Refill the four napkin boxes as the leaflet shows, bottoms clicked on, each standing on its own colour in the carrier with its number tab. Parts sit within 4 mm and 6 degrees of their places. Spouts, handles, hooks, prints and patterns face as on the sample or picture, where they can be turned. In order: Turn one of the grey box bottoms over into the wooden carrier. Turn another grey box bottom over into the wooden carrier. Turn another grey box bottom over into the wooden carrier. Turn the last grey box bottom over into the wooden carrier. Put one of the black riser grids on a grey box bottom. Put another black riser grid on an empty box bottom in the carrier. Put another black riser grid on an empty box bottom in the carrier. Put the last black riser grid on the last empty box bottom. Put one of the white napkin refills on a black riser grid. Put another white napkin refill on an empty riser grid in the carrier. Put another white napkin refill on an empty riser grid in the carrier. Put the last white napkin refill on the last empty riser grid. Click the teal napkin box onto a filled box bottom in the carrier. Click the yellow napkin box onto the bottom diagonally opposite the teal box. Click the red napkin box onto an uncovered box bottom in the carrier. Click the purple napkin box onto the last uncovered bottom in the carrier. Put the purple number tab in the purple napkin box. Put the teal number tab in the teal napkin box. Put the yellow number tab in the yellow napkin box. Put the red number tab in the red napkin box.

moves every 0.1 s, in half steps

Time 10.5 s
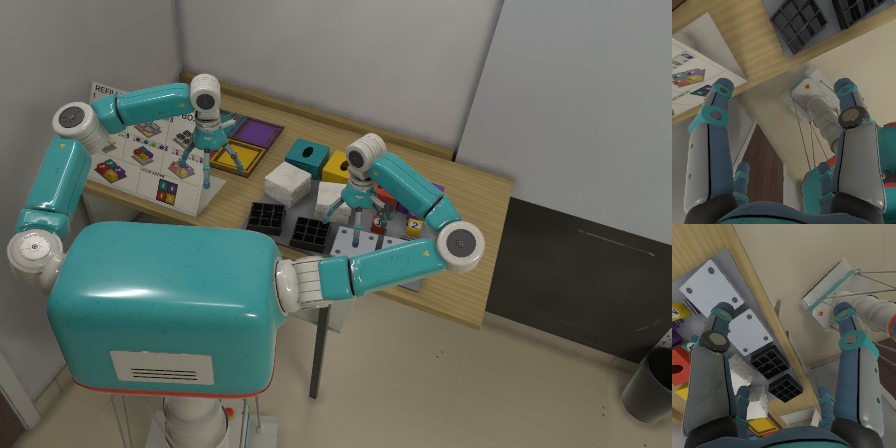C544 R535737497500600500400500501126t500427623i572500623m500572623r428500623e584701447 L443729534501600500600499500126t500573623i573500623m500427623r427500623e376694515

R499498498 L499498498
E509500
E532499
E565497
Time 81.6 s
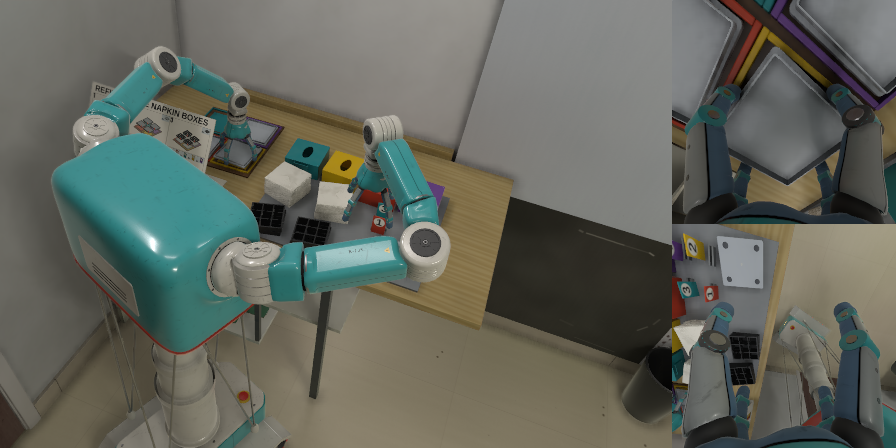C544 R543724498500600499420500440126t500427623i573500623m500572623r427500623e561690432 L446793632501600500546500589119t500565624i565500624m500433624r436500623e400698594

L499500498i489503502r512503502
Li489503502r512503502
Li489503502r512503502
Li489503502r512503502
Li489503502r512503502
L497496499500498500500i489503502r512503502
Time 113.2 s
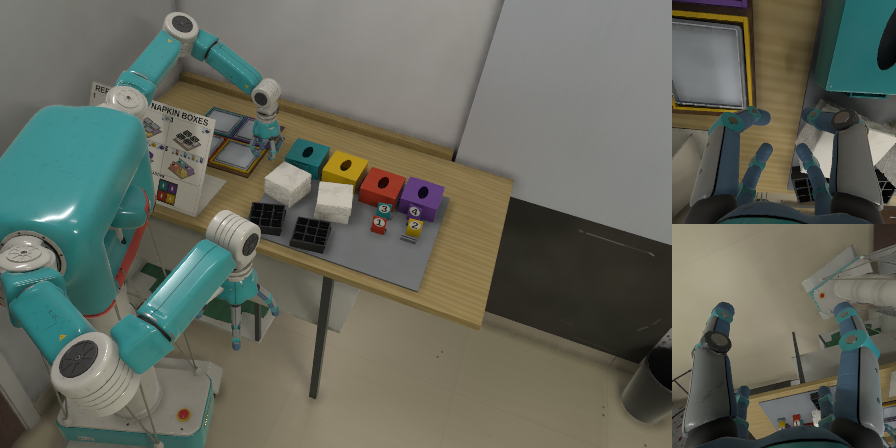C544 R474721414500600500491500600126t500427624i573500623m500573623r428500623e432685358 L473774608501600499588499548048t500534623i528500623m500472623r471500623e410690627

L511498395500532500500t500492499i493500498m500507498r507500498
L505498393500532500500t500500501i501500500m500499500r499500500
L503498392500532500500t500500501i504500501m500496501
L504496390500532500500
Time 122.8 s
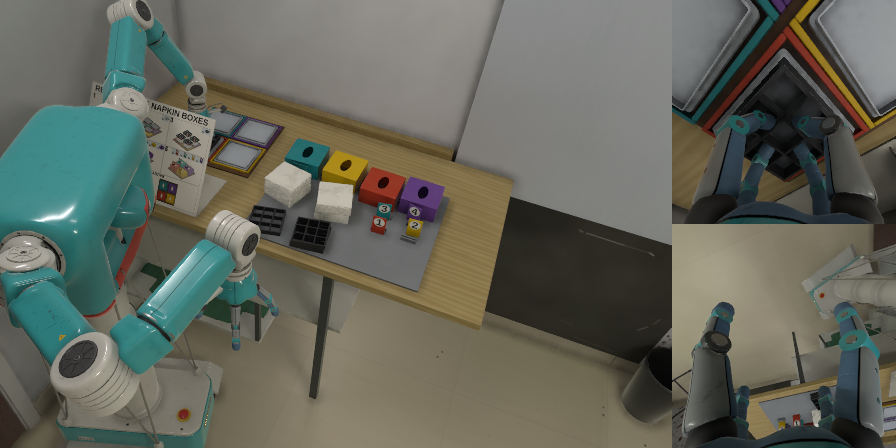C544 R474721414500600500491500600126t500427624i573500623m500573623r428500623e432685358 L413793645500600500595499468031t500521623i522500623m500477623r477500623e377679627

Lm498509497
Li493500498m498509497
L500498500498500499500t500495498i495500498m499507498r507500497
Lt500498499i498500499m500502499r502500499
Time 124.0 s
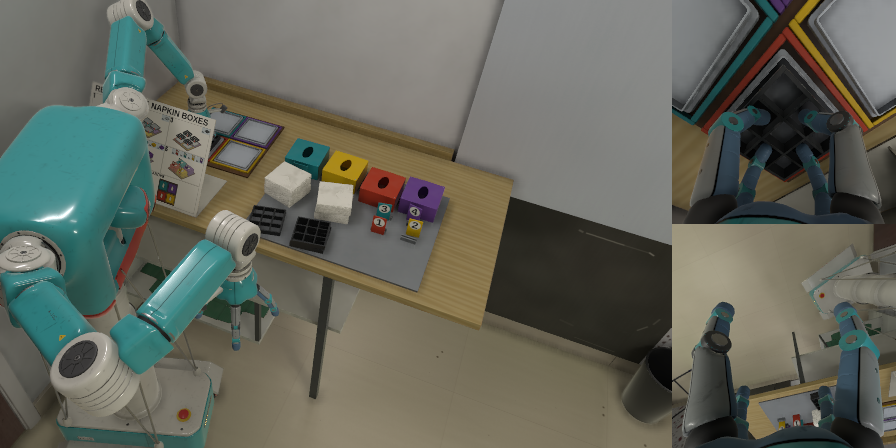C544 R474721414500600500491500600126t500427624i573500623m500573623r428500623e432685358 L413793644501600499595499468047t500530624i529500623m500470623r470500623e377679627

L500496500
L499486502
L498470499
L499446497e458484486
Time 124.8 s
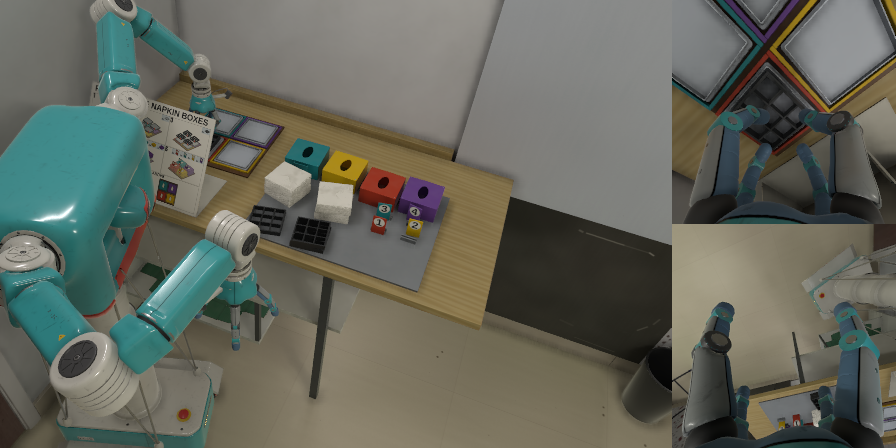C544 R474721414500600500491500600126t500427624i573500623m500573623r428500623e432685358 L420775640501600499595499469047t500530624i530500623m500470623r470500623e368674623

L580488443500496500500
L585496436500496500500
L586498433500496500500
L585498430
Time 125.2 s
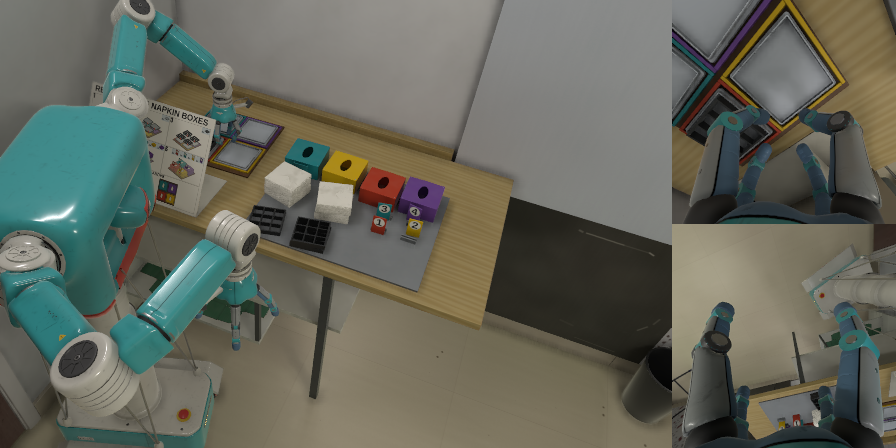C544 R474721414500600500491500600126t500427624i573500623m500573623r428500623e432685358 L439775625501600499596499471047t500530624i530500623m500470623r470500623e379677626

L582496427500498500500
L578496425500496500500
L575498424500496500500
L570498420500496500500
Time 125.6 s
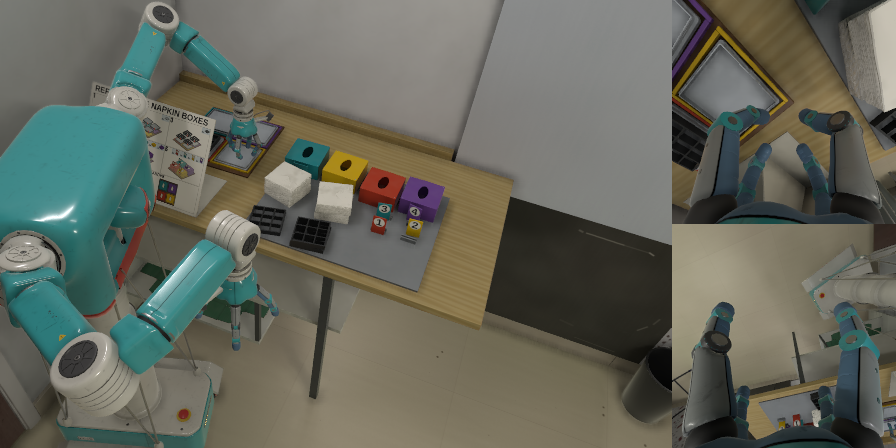C544 R474721414500600500491500600126t500427624i573500623m500573623r428500623e432685358 L457775608500600499596500473047t500530624i530500623m500470623r470500623e395684629

L564496413501496498500
L557496408501496498500
L552496404e585522479
L554496405500498500500
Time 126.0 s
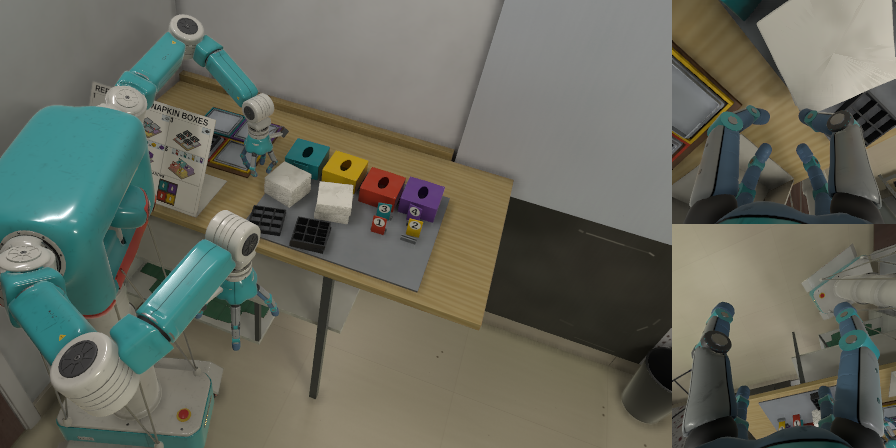C544 R474721414500600500491500600126t500427624i573500623m500573623r428500623e432685358 L470774588501600499597499476047t500530624i530500623m500470623r470500623e413691626

L559496409500496500500
L563498415500496500500
L568498419500496500500
L570498418
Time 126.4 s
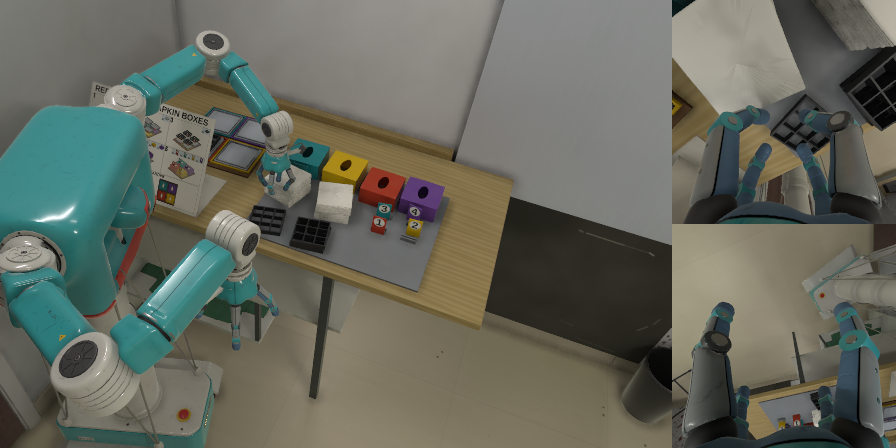C544 R474721414500600500491500600126t500427624i573500623m500573623r428500623e432685358 L485774569500600499598500479047t500530624i530500623m500470623r470500623e432696617

L572496419500498500500
L572496419501496498500
L572496421501496498500
L568496424
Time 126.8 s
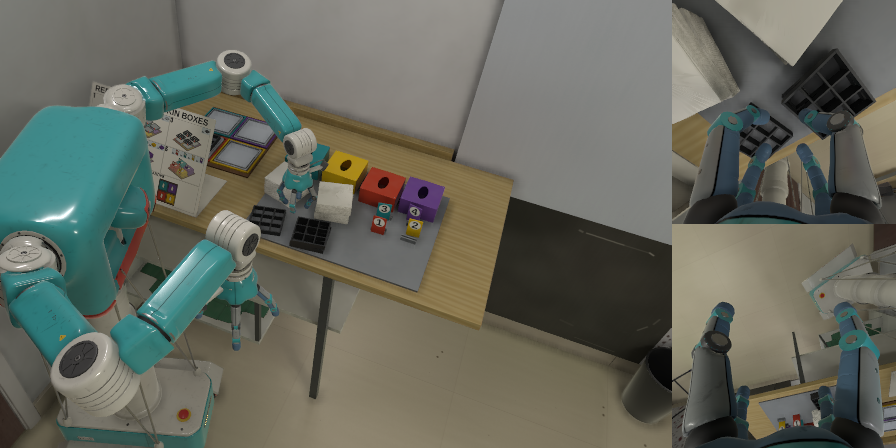C544 R474721414500600500491500600126t500427624i573500623m500573623r428500623e432685358 L501774551500600500598500481047t500530624i530500623m500470623r470500623e449701602

L564496430500498500500
L548498448
L530496467499498497500
L513496484
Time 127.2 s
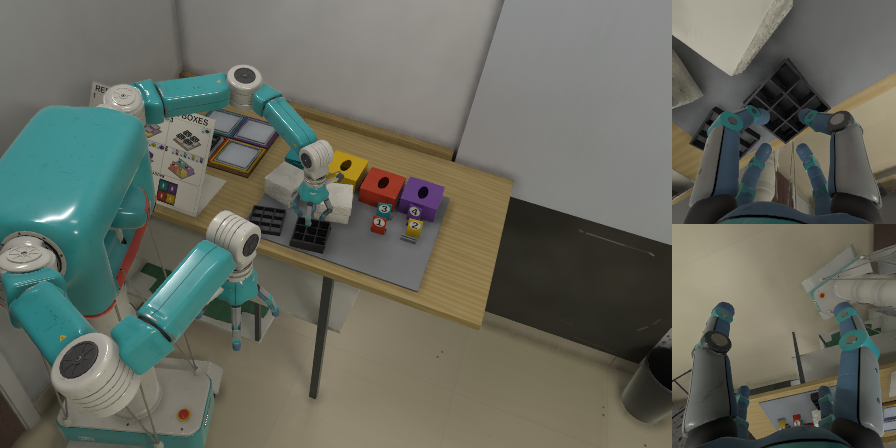C544 R474721414500600500491500600126t500427624i573500623m500573623r428500623e432685358 L511774540500600499598500483047t500530624i530500623m500470623r470500623e458704588

hold
hold
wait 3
L497498503
hold
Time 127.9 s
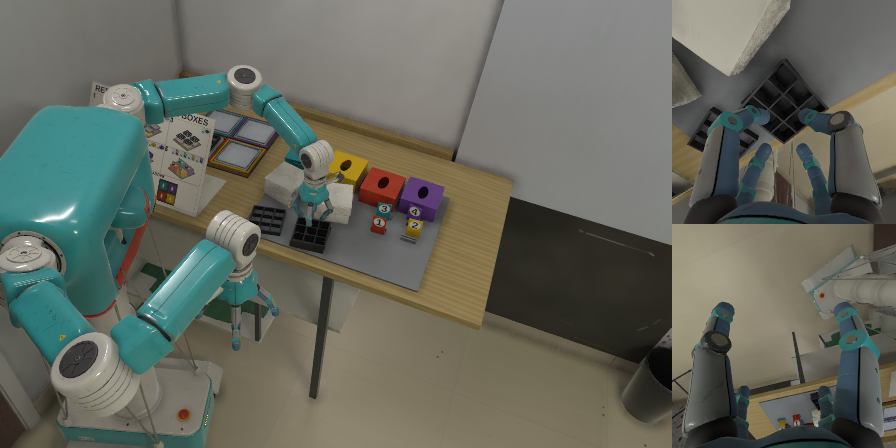C544 R474721414500600500491500600126t500427624i573500623m500573623r428500623e432685358 L511774540500600499598499483047t500530624i530500623m500470623r470500623e458704588

hold
hold
L500508500
L501522503502498501500
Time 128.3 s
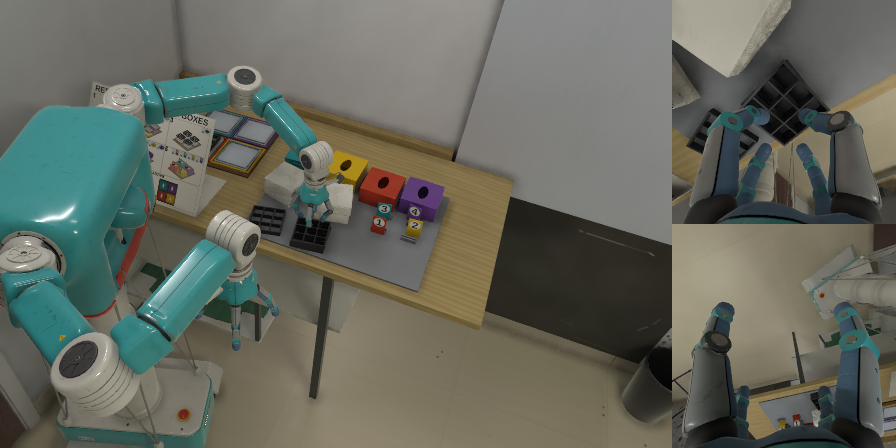C544 R474721414500600500491500600126t500427624i573500623m500573623r428500623e432685358 L511776541500600499598500483047t500530624i530500623m500470623r470500623e458705588

L501540503
L501552503
L499552502
L498542499
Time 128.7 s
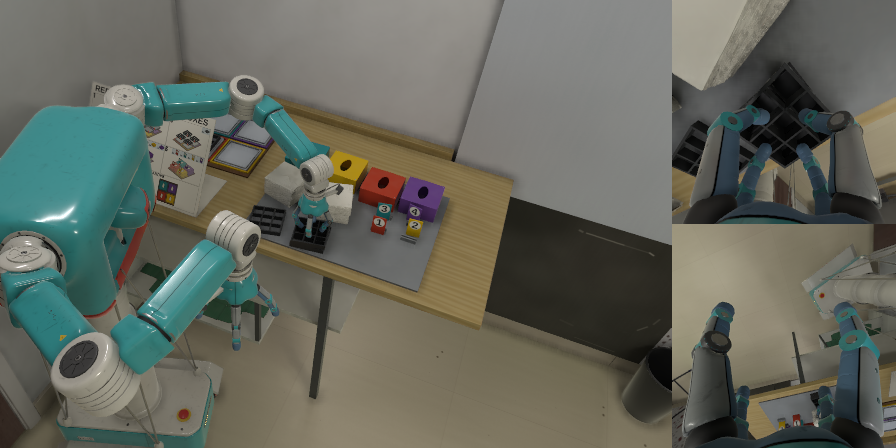C544 R474721414500600500491500600126t500427624i573500623m500573623r428500623e432685358 L511787541500600500599500483047t500530624i530500623m500470623r470500623e459711586

L498528499
L498514499
hold
hold
hold
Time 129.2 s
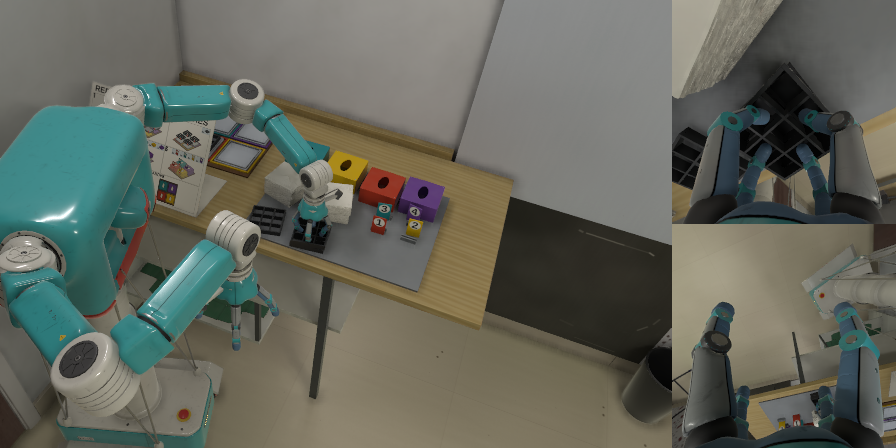C544 R474721414500600500491500600126t500427624i573500623m500573623r428500623e432685358 L511790541500600500599500483047t500530624i530500623m500470623r470500623e459713585

hold
Lt500495500i496500500m500504500r504500500
Lt500494500i495500500m500505500r505500500
Lt500494500i495500500m500505500r505500500
Lt500494500i495500500m500505500r505500500
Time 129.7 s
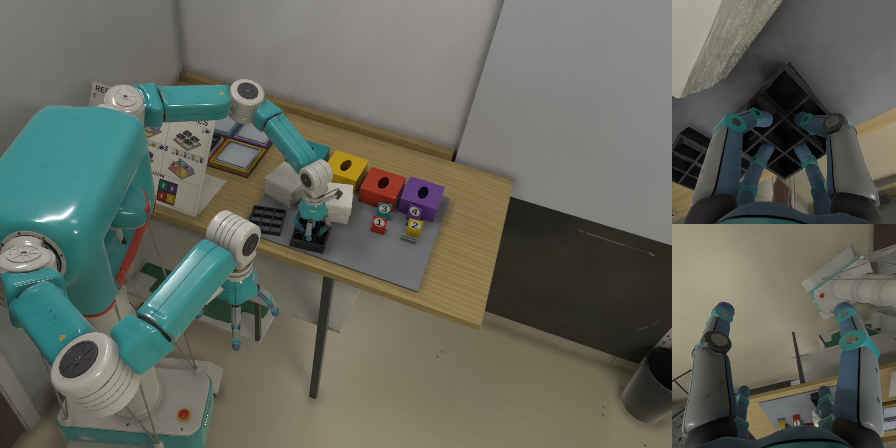C544 R474721414500600500491500600126t500427624i573500623m500573623r428500623e432685358 L511790541500600500599500483036t500524624i525500623m500475623r475500623e459713585

Lt500494500i495500500m500505500r505500500
Lt500494499i495500500m500505500r505500500
Lt500497499i499500500m500502499r501500500
Lt500494497i494500497m500508496r506500497
Lt500492497i491500496m500511496r509500496
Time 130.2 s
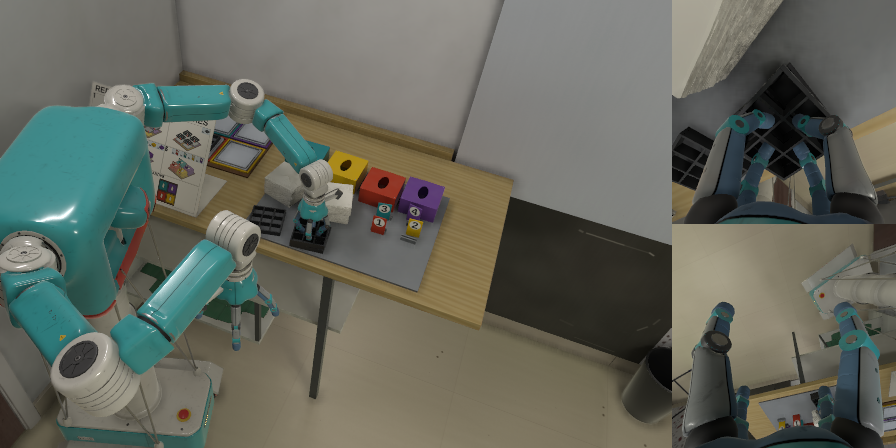C544 R474721414500600500491500600126t500427624i573500623m500573623r428500623e432685358 L511790541500600500599500483032t500521624i522500623m500477623r477500623e459713585

L497488501m500510496
L497476501t500493497i492500497
L497452501e500468506
L496434505
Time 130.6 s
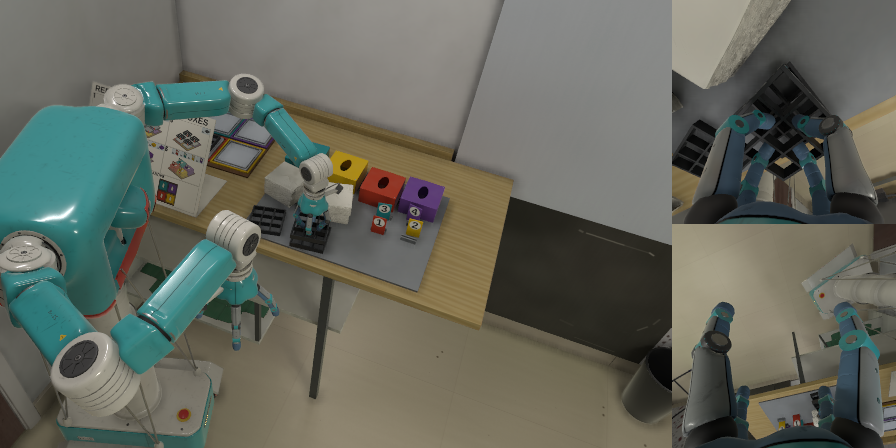C544 R474721414500600500491500600126t500427624i573500623m500573623r428500623e432685358 L511783541500600500599500483031t500521624i522500623m500477623r477500623e459710586

L485434522
L470446540500502500500
L455468560499504502500
L445486575499506502500
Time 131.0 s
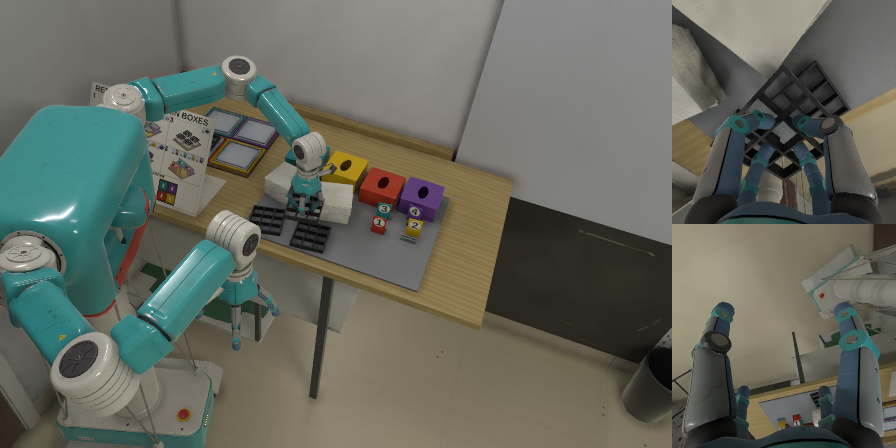C544 R474721414500600500491500600126t500427624i573500623m500573623r428500623e432685358 L504774552500600500598500481031t500521624i522500623m500477623r477500623e453702596

L440496582
L438496583500504500500
L438496583500506500500
L440498584500506500500
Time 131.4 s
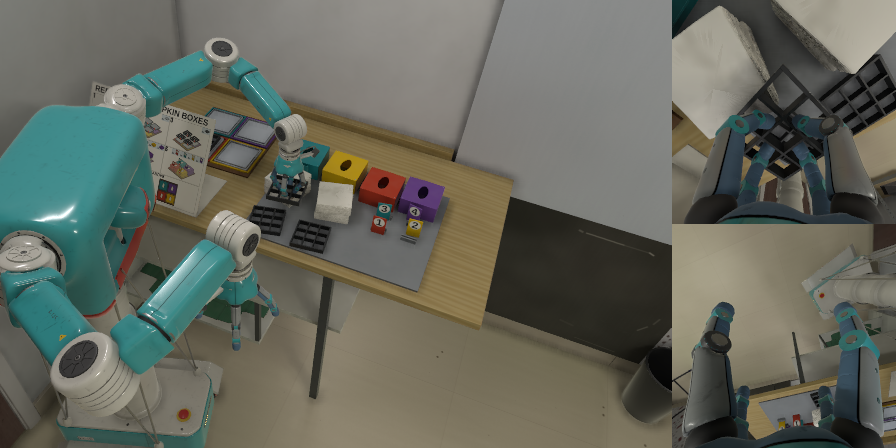C544 R474721414500600500491500600126t500427624i573500623m500573623r428500623e432685358 L490774570500600500597500478031t500521624i522500623m500477623r477500623e439698612

L440498584500504500500
L440498584499504502500
L438496581499506502500
L438496581500506500500
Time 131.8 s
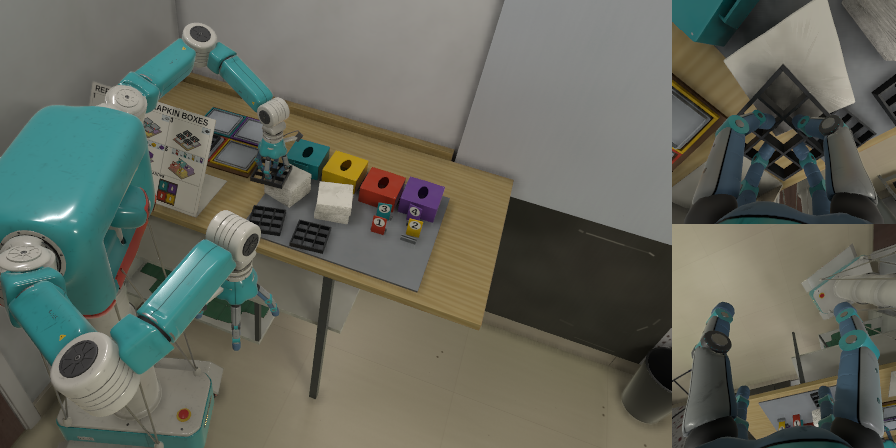C544 R474721414500600500491500600126t500427624i573500623m500573623r428500623e432685358 L477774589500600500596500474031t500521624i522500623m500477623r477500623e422694623

L440498584502504501500
L440498584500504500500
L440498582499506502500
L440498582
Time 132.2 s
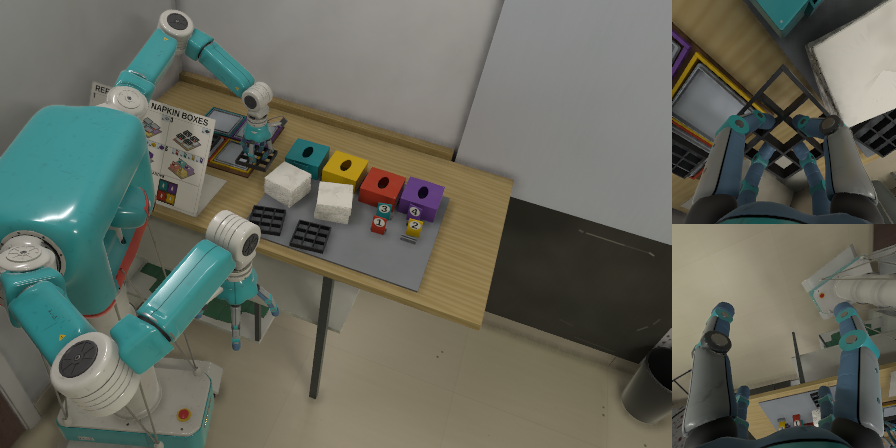C544 R474721414500600500491500600126t500427624i573500623m500573623r428500623e432685358 L464774607499600500595501470031t500521624i522500623m500477623r477500623e405689628

L440498584500504500500
L440498584500506500500
L442496578
L446496571500504500500
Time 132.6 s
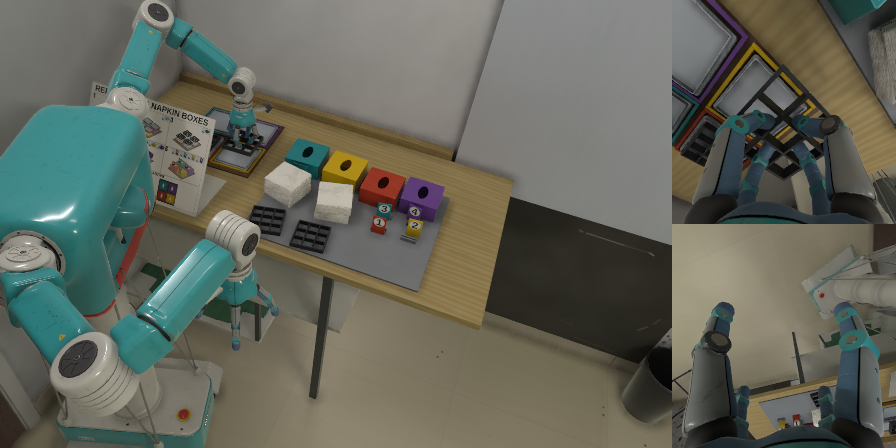C544 R474721414500600500491500600126t500427624i573500623m500573623r428500623e432685358 L451774625499600500594500467031t500521624i522500623m500477623r477500623e391683628

L459498555
L473498537502502501500
L487498516
hold
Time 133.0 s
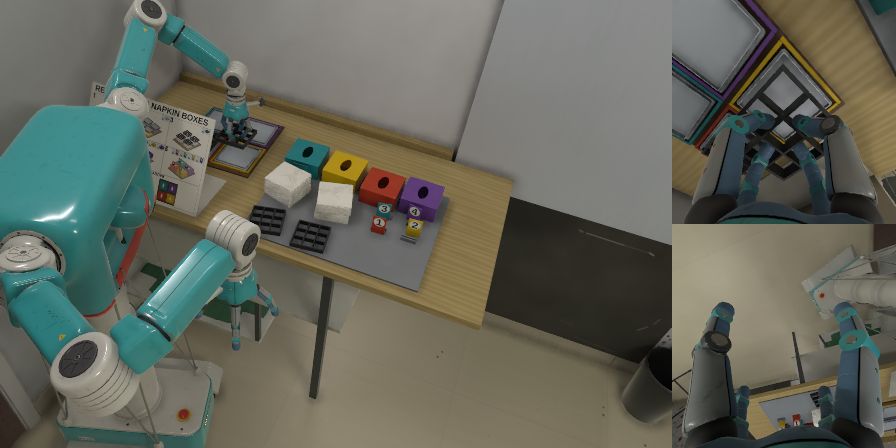C544 R474721414500600500491500600126t500427624i573500623m500573623r428500623e432685358 L446774632499600501594501466031t500521624i522500623m500477623r477500623e386680628

L500498500
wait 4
L501498498
hold
hold
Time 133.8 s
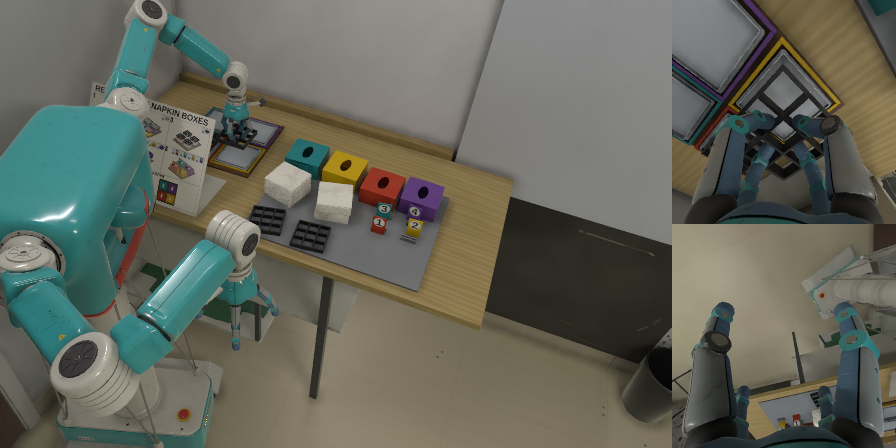C544 R474721414500600500491500600126t500427624i573500623m500573623r428500623e432685358 L446774632499600501594501466031t500521624i522500623m500477623r477500623e387681628

hold
L499510502499500497500
L499526502
L501546503501500498500
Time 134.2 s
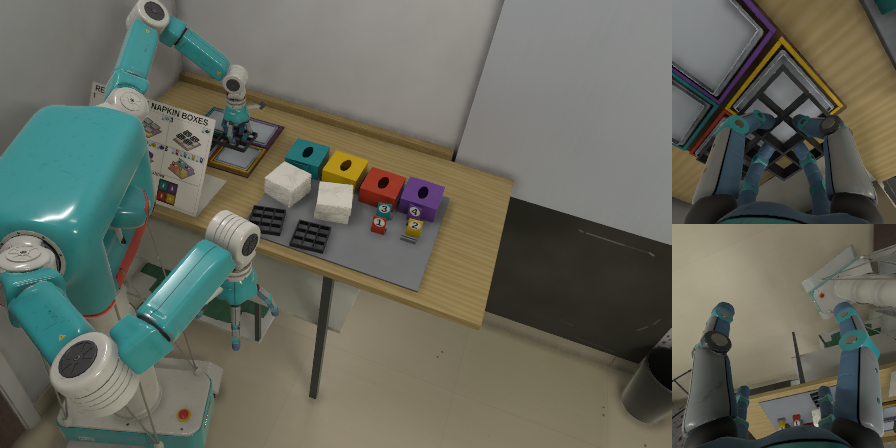C544 R474721414500600500491500600126t500427624i573500623m500573623r428500623e432685358 L447778632500600500594500466031t500521624i522500623m500477623r477500623e388681628

L502560501501500496500
L500560500
L498550499
L498530499
